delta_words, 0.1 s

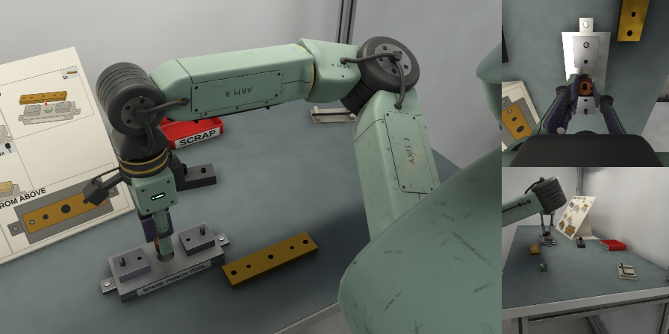R -149 521 464, 0 100 1, 46 0 -89, 24. Base. Camera 587, -2 64 77, 100 2 0

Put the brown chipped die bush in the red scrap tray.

R left 1 up 28 away 15 tipaway 0 close 24
